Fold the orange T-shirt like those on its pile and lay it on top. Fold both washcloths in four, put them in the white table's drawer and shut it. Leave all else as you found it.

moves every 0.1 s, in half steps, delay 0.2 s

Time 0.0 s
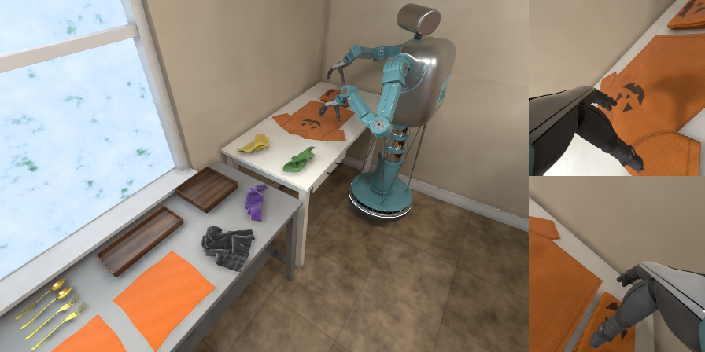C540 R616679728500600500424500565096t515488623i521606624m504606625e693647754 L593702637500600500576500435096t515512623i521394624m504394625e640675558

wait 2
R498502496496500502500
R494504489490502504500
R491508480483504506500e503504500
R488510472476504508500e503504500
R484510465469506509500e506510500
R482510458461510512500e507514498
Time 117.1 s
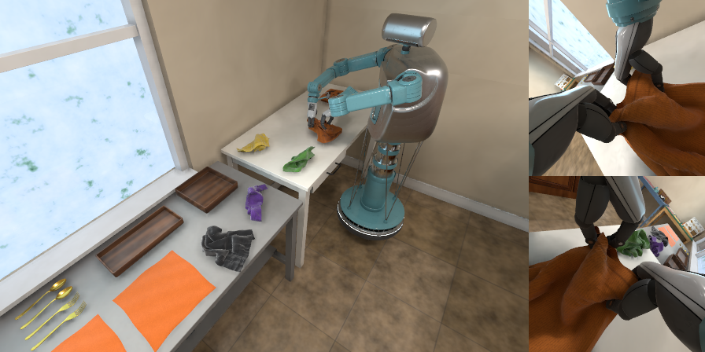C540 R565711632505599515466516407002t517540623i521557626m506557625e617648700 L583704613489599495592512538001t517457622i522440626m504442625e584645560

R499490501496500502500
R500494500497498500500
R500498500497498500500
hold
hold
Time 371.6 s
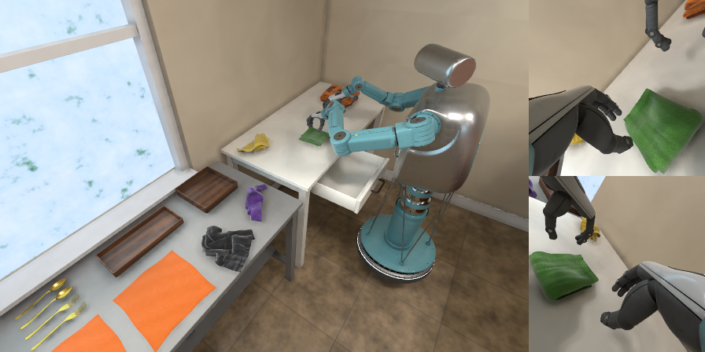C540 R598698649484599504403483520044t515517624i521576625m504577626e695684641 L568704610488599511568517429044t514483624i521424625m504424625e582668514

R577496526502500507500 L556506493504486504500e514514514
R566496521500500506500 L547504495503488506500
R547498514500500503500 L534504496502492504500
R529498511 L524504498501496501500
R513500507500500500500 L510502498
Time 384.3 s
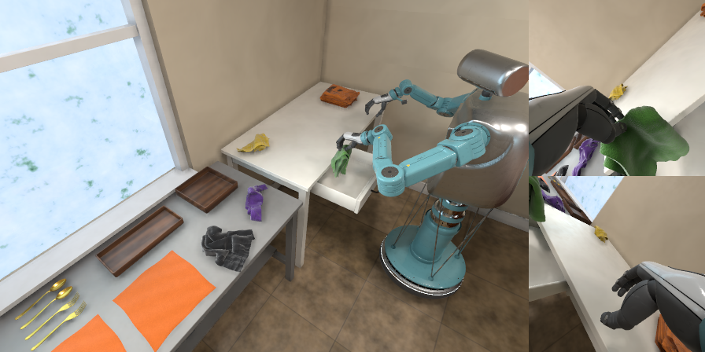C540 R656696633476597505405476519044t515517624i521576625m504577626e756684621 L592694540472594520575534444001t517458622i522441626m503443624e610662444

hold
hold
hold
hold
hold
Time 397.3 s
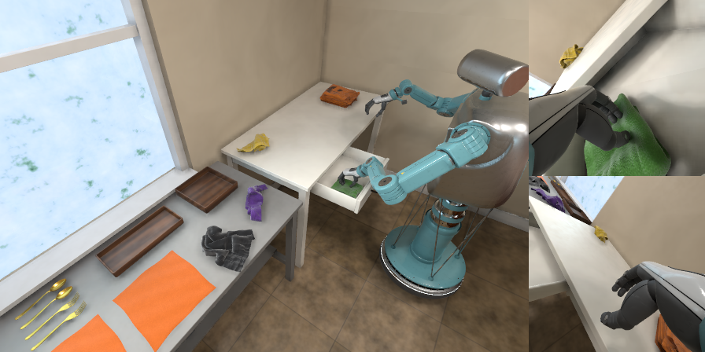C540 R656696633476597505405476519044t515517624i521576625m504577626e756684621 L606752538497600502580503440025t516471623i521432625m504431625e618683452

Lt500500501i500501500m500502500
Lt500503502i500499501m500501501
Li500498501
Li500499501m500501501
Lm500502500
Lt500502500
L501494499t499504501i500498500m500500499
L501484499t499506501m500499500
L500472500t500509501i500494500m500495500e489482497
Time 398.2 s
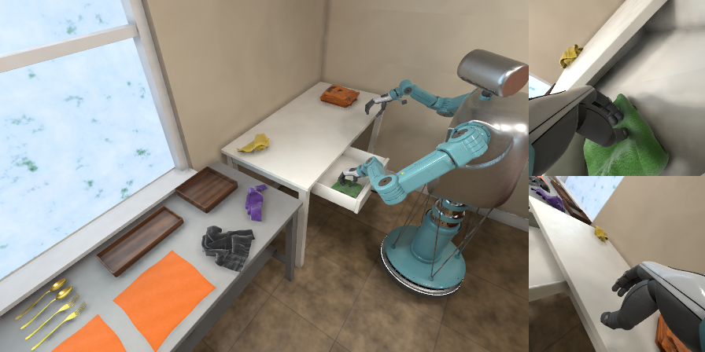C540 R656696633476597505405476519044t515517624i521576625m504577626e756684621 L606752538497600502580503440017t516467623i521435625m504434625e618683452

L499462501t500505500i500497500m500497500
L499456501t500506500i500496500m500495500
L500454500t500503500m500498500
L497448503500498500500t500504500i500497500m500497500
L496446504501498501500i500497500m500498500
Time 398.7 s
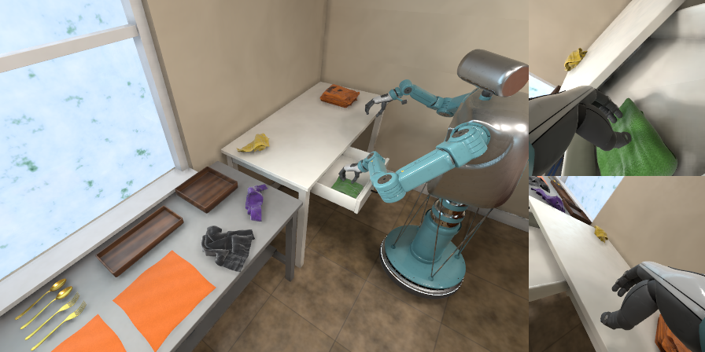C540 R656696633476597505405476519044t515517624i521576625m504577626e756684621 L606743538497600502580503440032t515476624i521430625m504429625e616679451

L493440507503496503500t500503500m500498500
L489434512503492506500t500503500i500498500m500497500
L488430513503490506500t500502500e485478516
L485426516504490507500t500502500i500498500m500498500e485476519
L485426516503490508500e486478520
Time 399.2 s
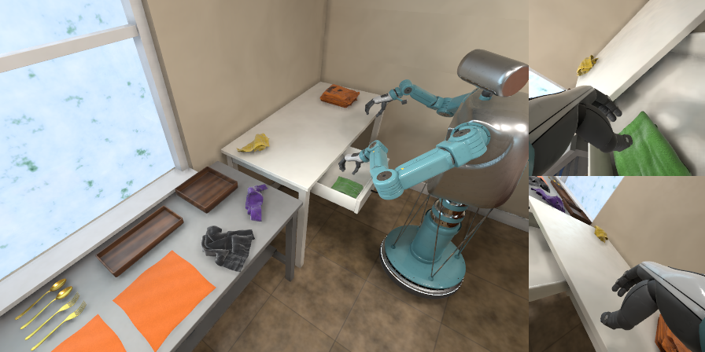C540 R656696633476597505405476519044t515517624i521576625m504577626e756684621 L604727540494600504582507444040t515481624i521426625m504426625e613674451

L485428519503490508500t500502500i500498500m500498500e488480524
L485432519504490507500e489482526
L485438516506490508500t500503500i500498500m500498500e491482524
L488446513504490507500
L489456512503492506500i500497500m500498500
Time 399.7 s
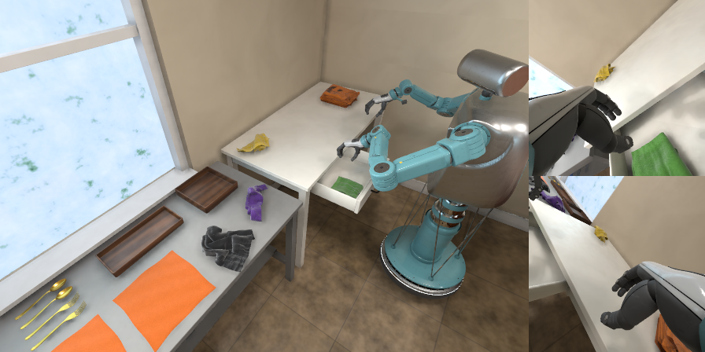C540 R656696634476597505405476519044t515517624i521576625m504577626e756684621 L599708544487599507587515452044t515483624i521424625m504423625e610668457

L493470510502494504500i500498500
L494482506
L497490503501498501500
hold
hold
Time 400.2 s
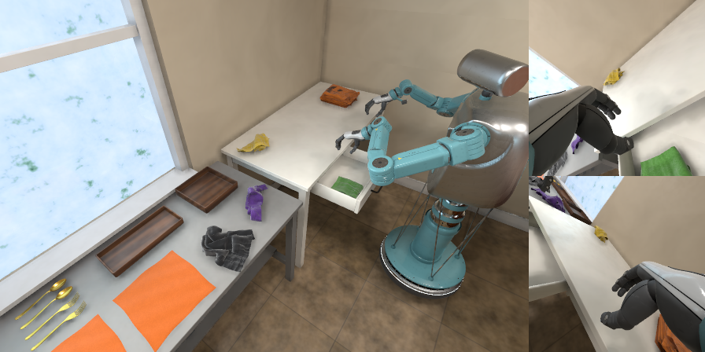C540 R656696633476597505405476519044t515517624i521576625m504577626e756684621 L597699547482598508588519458049t515485624i521421625m504421625e608665461

hold
R500494500 L500494500e506508500
R500478500e503476500 L500478500e521520501
R501460499e504456498 L501462499e533520503
R501448499501500501500e504448498 L501450499e538512506
R501446499e501446499 L500446500e537506510
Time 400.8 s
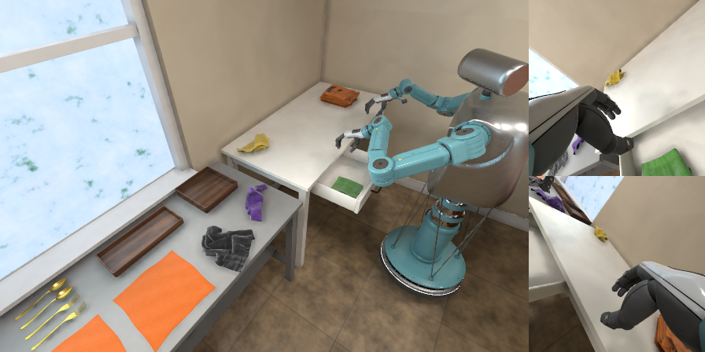C540 R656694634476597505405476519044t515517624i521576625m504577626e756682621 L597696547482598509589520458049t515485624i521421625m504421625e610667462

R500454500e500450497 L500454500e536500509
R499460501e501452496 L500460500e537500510
R499468501499500499500e501456493 L500468500e540502510
Re503468494 L499484501e541512512
Le528516508
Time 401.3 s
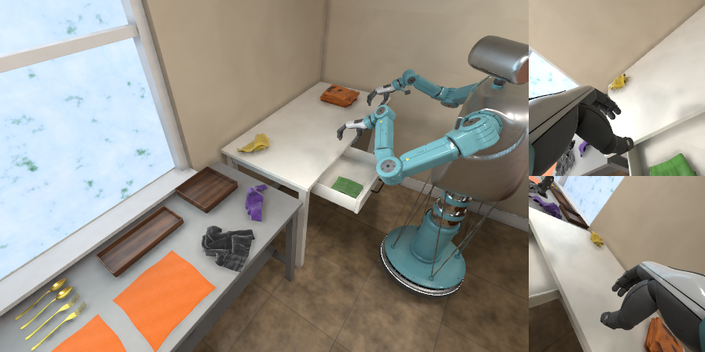C540 R656681633476597505405475518044t515517624i521576625m504577626e757668620 L597683547482598509589520458049t515485624i521421625m504421625e620668464

hold
hold
hold
hold
B502497500
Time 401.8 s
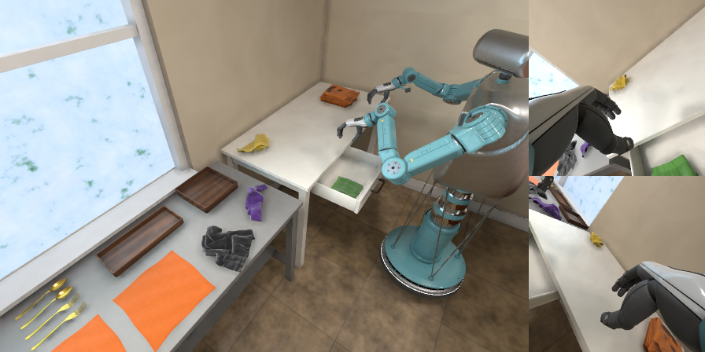C540 R656679634476597505405476519044t515517624i521576625m504577626e757664619 L597681547482598508589520458049t515485624i521421625m504421625e626671466

B504489501
B507478501
B510467501
B513457502
B516450503
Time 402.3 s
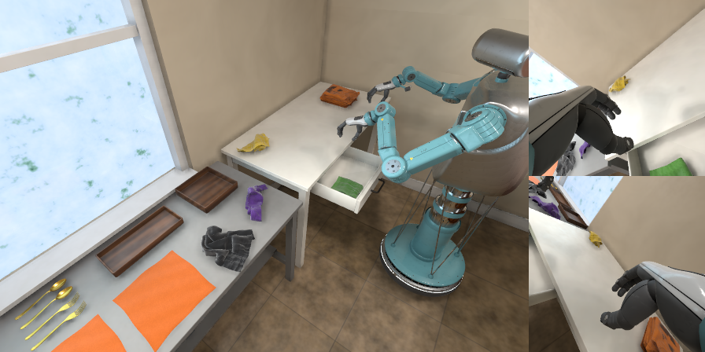C540 R657679638476597505405476518044t515517624i521576625m504577626e759664624 L598681551482598509589520458049t515485624i521421625m504421625e627670471

B518445503
B519441503
B519439503
B519440503
B518443503
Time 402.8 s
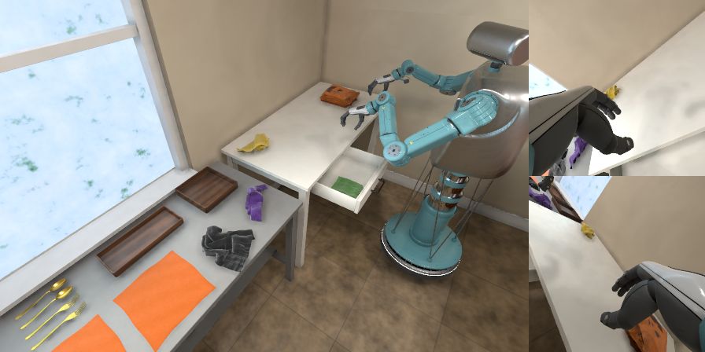C540 R666679665476597505405476517044t515517624i521576625m504577626e767664653 L608681578482598508589520459049t515485624i521421625m504421625e638670498

B517447503
B515454502
B512462501
B509471501
B506482501
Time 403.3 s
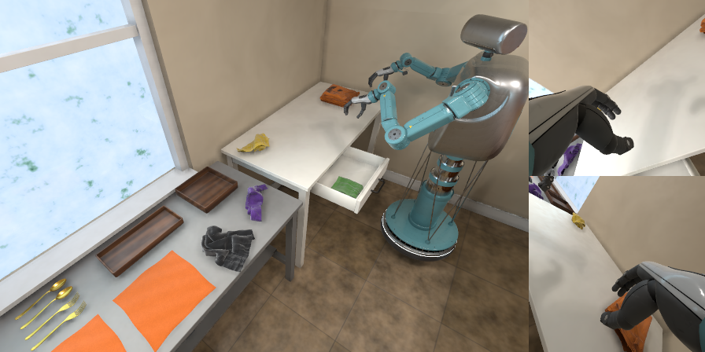C540 R675679696476597504404476516044t515517624i521576625m504577626e776664684 L618681608482598508589520460049t515485624i521421625m504421625e648670527

B503493501
B505499501
L498500496 B515499501
B527496501
B538493501
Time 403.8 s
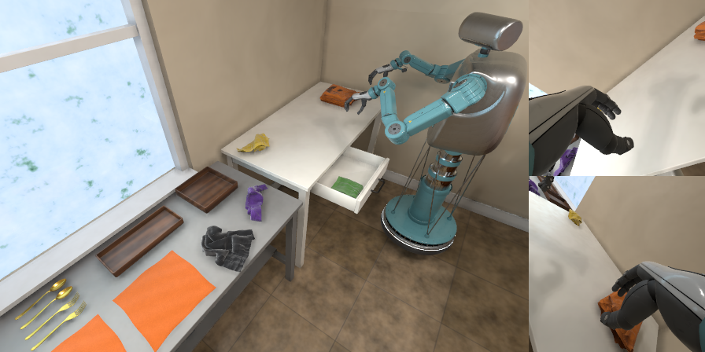C540 R677679704476597504404476516044t515517624i521576625m504577626e778664693 L620681616482598508590520460049t515485624i521421625m504421625e651670536

B547492502
B554491503
B559490503
B562490503
B562490503
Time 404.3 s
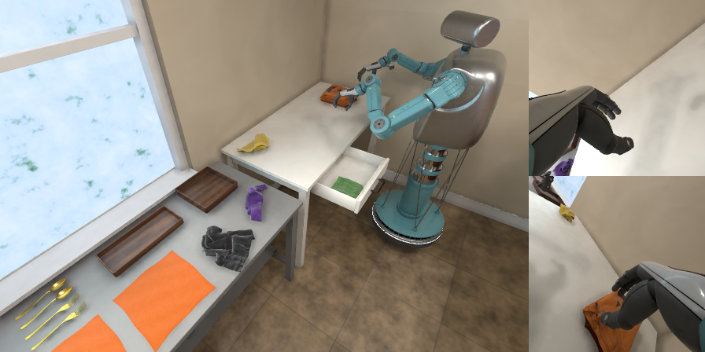C540 R660679719476597504404476515044t515517624i521576625m504577626e762664709 L604681631482598508590520461049t515485624i521421625m504421625e635670551

B561491503
B557491503
B552492503
B544493503
B535495502
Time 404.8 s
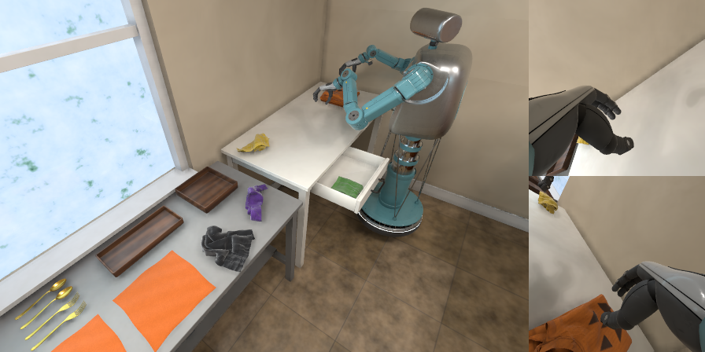C540 R633679743476597504404476514044t515517624i521576625m504577626e735664733 L578681653482598508590520462049t515485624i521421625m504421625e611670574

B525496501
B513498500
hold
hold
hold
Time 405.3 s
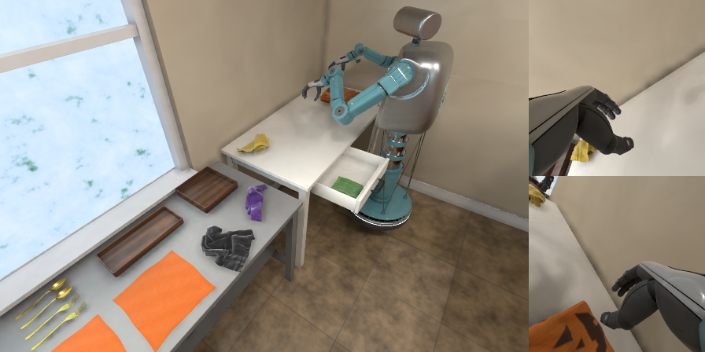C540 R619679755476597503404476514044t515517624i521576625m504577626e722664745 L565681665482598507591519463049t515485624i521421625m504421625e598670585

hold
hold
hold
hold
L496502496
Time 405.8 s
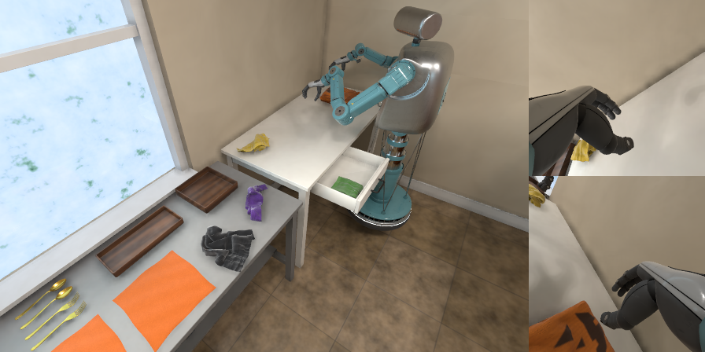C540 R620679754476597504404476514044t515517624i521576625m504577626e722664745 L565681664482598508591520463049t515485624i521421625m504421625e598670585

L490504490
L481506479500498500500
L474508472
L465510464500498500500
L456512456501498501500
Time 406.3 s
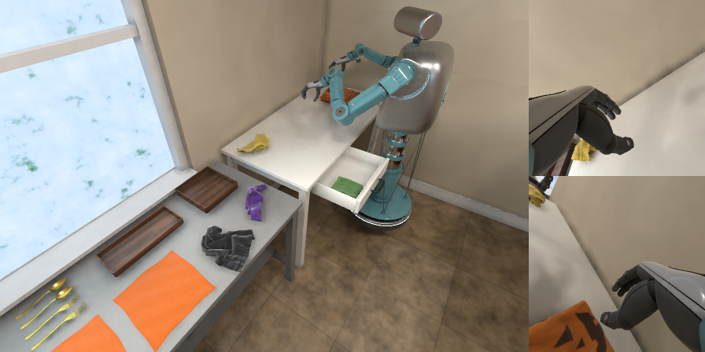C540 R620679754476597504404476514044t515517624i521576625m504577626e722664745 L563682662482598508591520463049t515485624i521421625m504421625e598670583

L451514450500496503500
L446516443500496503500
L442518439501496501500
L439520436501496501500e501482443
L436520434500496503500
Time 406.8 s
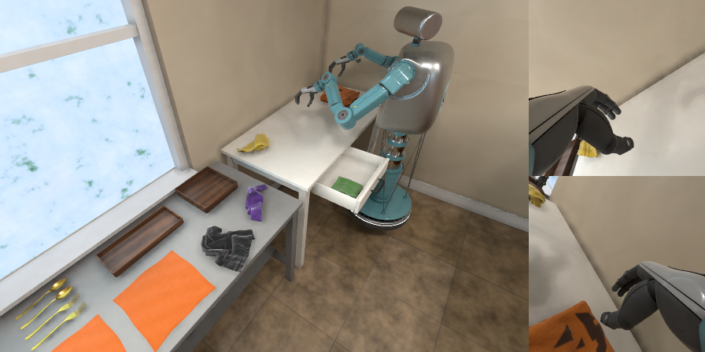C540 R620679754476597504404476514044t515517624i521576625m504577626e722664745 L551685650480598507591521466049t515485624i521421625m504421625e598669571

L433518431500496503500
L433520431500496500500
L435520432501494501500
L436520434500494503500
L436520436500496503500
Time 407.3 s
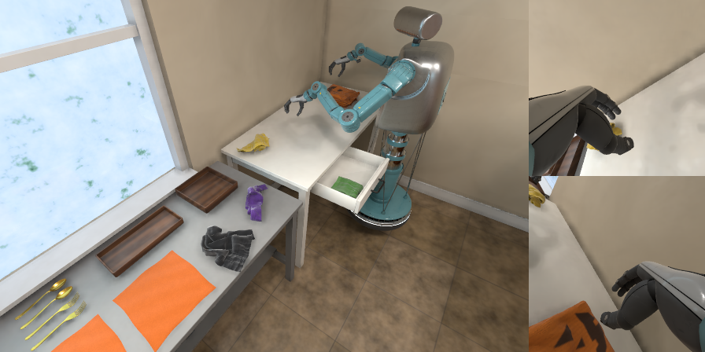C540 R620679754476597504404476514044t515517624i521576625m504577626e722664745 L534690632479598507592522469049t515485624i521421625m504421625e599664557

L439518439501496501500
L445516442501496501500
L449514446500496503500
L455514454
L462512461499498501500
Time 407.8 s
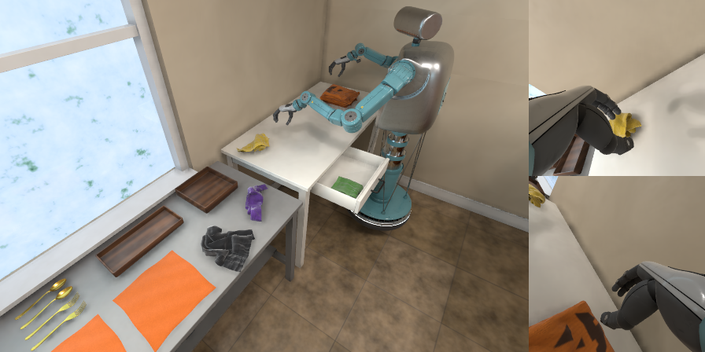C540 R620679754476597504404476514044t515517624i521576625m504577626e722664745 L517695615477597507593524473049t515485624i521421625m504421625e600661551

L470508468499496501500
L480506478
L486504486e497492497
hold
hold
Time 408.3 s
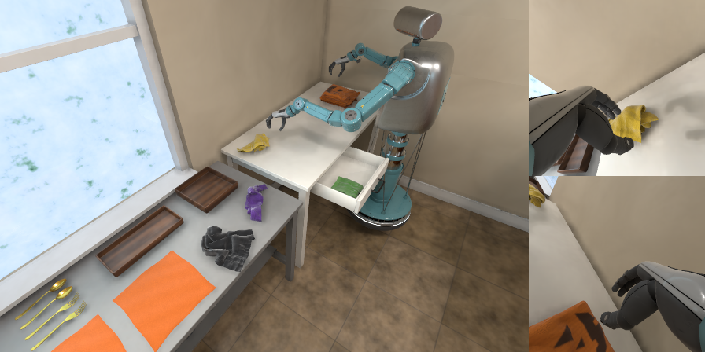C540 R620679754476597504404476514044t515517624i521576625m504577626e722664745 L508698606476597506594524475049t515485624i521421625m504421625e599659551

hold
hold
hold
L499506499502500504500t501497500i500501500
L497514497504500510500t501492499i500505500m500502500
L493526496506502517500t500499500i500501500m500501500
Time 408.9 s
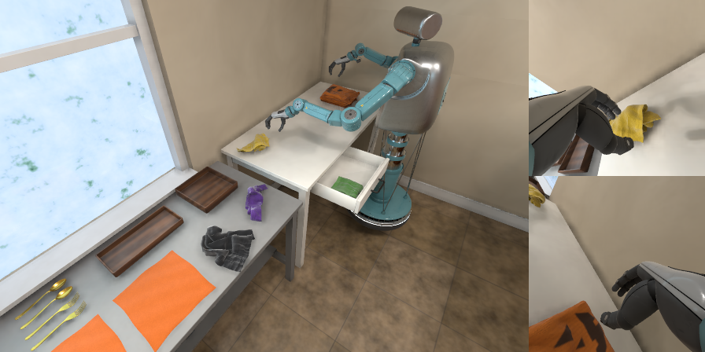C540 R620679754476597504404476514044t515517624i521576625m504577626e722664745 L507698605476597506594525475049t515485624i521421625m504421625e599658551

L491536495506502522500t501490499i500506500m500504500
L490544493506502528500t500500501i500502500m500502500
L487548493508502530500t500497500i500503500
L487550493508502530500t500487497i500510498m500506499
L489550495508502527500t500499500i500503500m500505500
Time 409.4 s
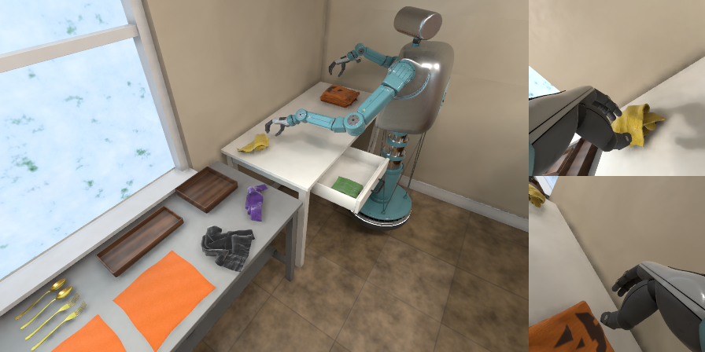C540 R620679754476597504404476514044t515517624i521576625m504577626e722664745 L504707604458590512587544476037t516478624i521426625m504424625e604665550

L491546495505502521500m500504500
L493540496503500514500t500502501i500500501m500500501
L493532499t500503500i500499500m500501500
L493528502m500501500
L496524502
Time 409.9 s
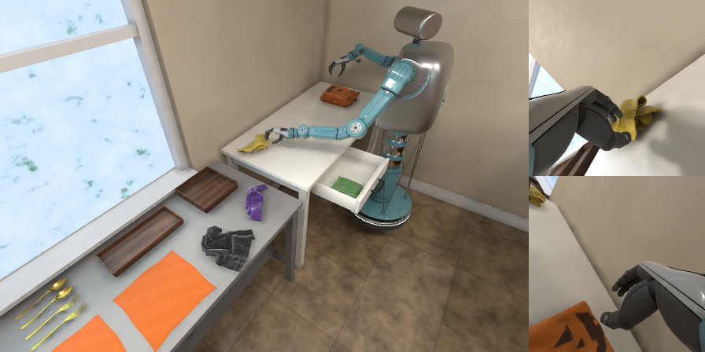C540 R620679754476597504404476514044t515517624i521576625m504577626e722664745 L501719603442580517577560478030t516475624i521431625m504429625e611678560

L496522502
L496516502
L494510503
L490506502
L486502503
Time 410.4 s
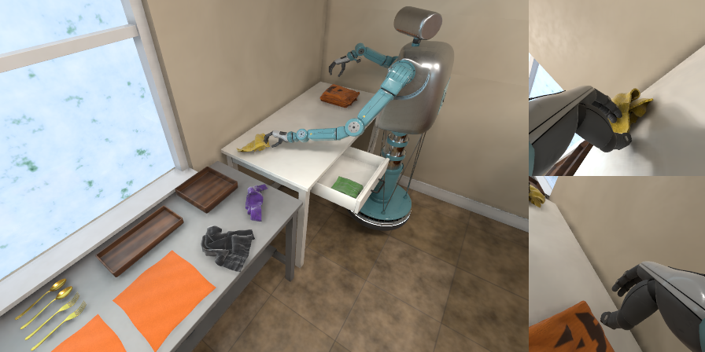C540 R620679754476597504404476514044t515517624i521576625m504577626e722664745 L499724603442580517577560478032t515477624i521429625m504430625e611680567

L482500505
L480500506t500500501
L483500506
L487500505
hold
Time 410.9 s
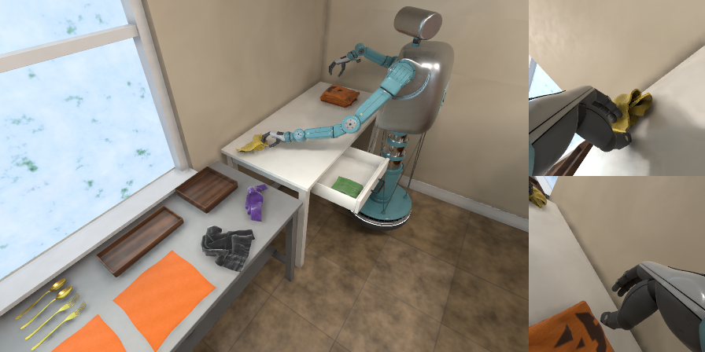C540 R620679754476597504404476514044t515517624i521576625m504577626e722664745 L495725604442580517577560478032t515476624i521430625m504430625e607677571

L497502500t499501500
hold
Lt500499500i500499500
Lt500491498i500504499m500502499
Lt501483496i500509498m500505499
Lt502479493i500513497m500507498
L500500500t503475490i499517495m500510497
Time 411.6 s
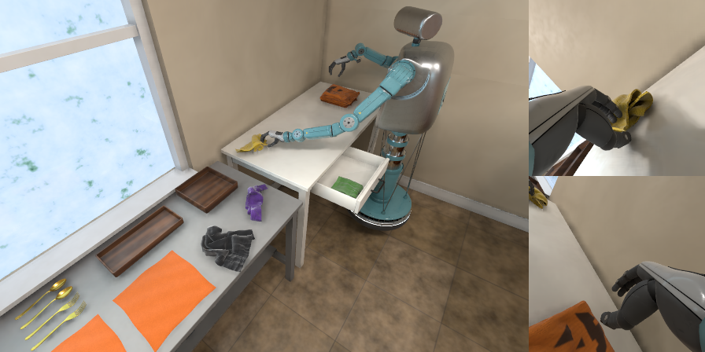C540 R620679754476597504404476514044t515517624i521576625m504577626e722664745 L494725605442580517577560478028t515474624i521430625m504430625e605676573

Lt502485494i500511497
L503502500t501488495i500510497m500506499
L503504500t501492497i500510497
L504504498t500494498m500503500
L504504498t501497500i499507498m500501501
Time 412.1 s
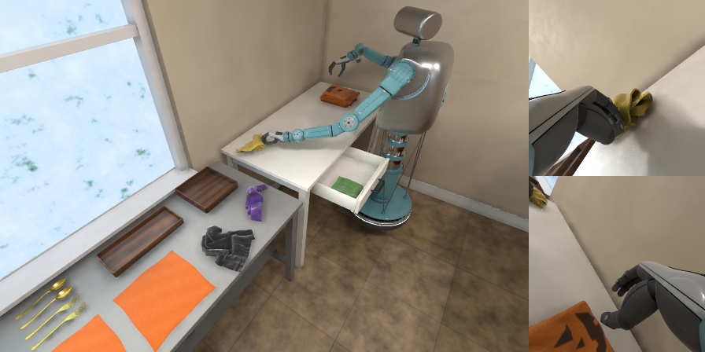C540 R620679754476597504404476514044t515517624i521576625m504577626e722664745 L494725605442580517577560478000t517451617i521443622m504441622e605676573

L504504498t501496500m500501501
L503504500
L503504500t502490496i499512496m501504499
L504504498t501491496i500511496
L504504498t503482490i499518492m500507497
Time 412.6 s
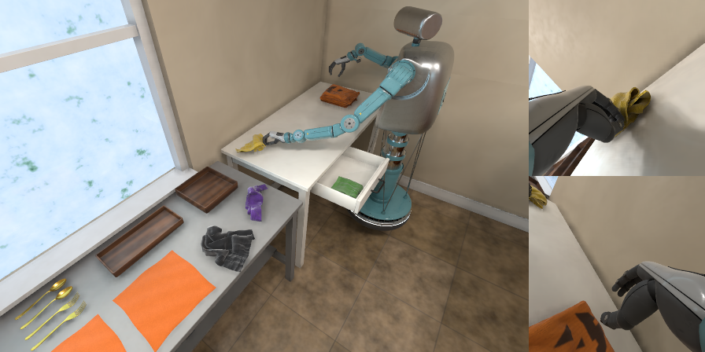C540 R620679754476597504404476514044t515517624i521576625m504577626e722664745 L495726604442580517577560478000t516451619i521443623m504444623e606677573

hold
L500502500t503484491m500505498
Lt505481489i503520491m501506497
L500500500t505479487i503522490m501507497
Lt505478487i504523490
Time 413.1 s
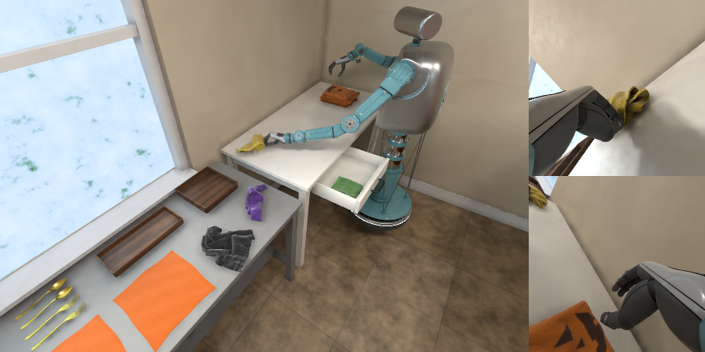C540 R620679754476597504404476514044t515517624i521576625m504577626e722664745 L496727604442580517577560478000t514449619i516442624m504447622e606678573

Lt500512506i504497501m500497503
Lt500509506i501501501m500500503
Lt500507505
Lt500501502m500504500
Lt500497500i500504500m500505500
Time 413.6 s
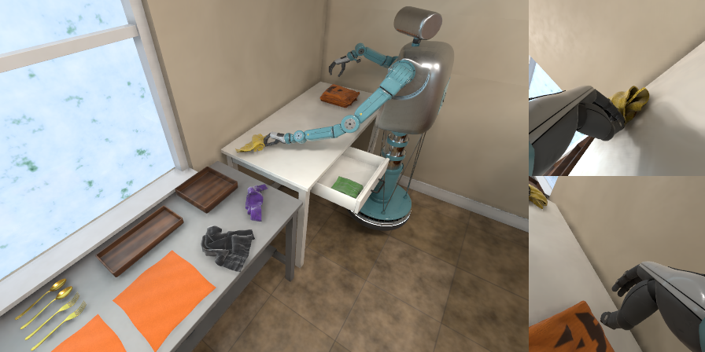C540 R620679754476597504404476514044t515517624i521576625m504577626e722664745 L496727604442580517577560478000t515455622i521442625m504446625e606678573

Lt500496500i500504500m500505500
Li500505500m500505500
Li500506499
Li500506499
Lt500494498i500506498
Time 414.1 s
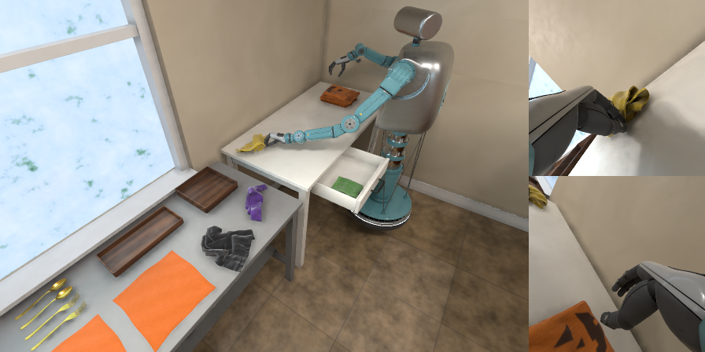C540 R620679754476597504404476514044t515517624i521576625m504577626e722664745 L496727604442580517577560478000t515457625i521446626m504450626e606678573

Lt502478492i498512495m501508496
Lt504463482i497521489m501513492
Lt506456475i497526485m501515490
L501496499t506462479i497524487m500513492
L506492500498500496500t504481490i498513493m500503496
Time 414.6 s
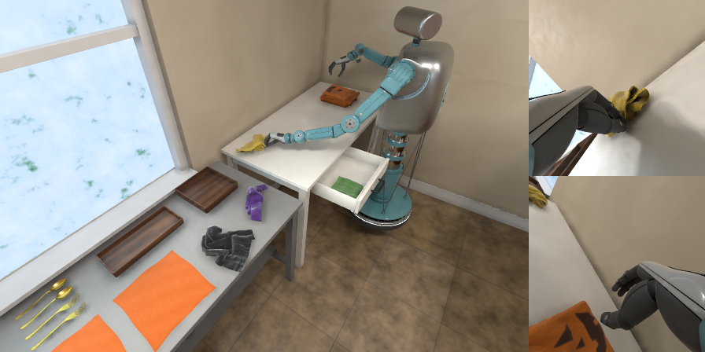C540 R620679754476597504404476514044t515517624i521576625m504577626e722664745 L496727604442580517577560478000t515455625i521448626m505453626e606678573

L510484501497498492500t502500498i499502498m500497499
L516478501497496486500t501513500i500493500m499487502
L521470501497496483500t501506501i501500500m500495501
L527468501497496480500t500510501i500495500m500492500
L528464502495496479500t500505500m500497499
